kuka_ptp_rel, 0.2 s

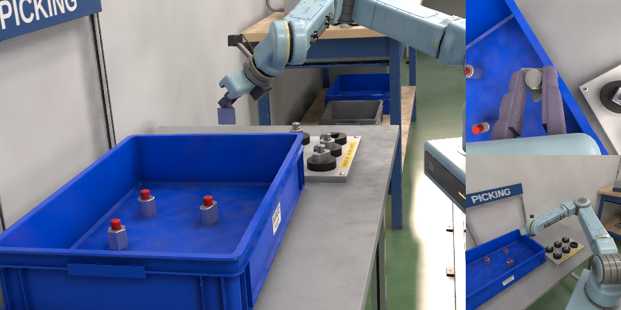R joints 59 73 89 123 93 -114 144, 586 -137 200, 60 -49 -64, -64 -77 -2, 17. Torso joints 518. Base. Camera 652 1331 542, -4 -95 -30, -99 7 -8

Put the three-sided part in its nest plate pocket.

PTP_REL {A1 5.55, A2 -2.49, A3 -0.26, A4 4.61, A5 2.33, A6 -0.64, A7 4.10}
GRIP(0.0)
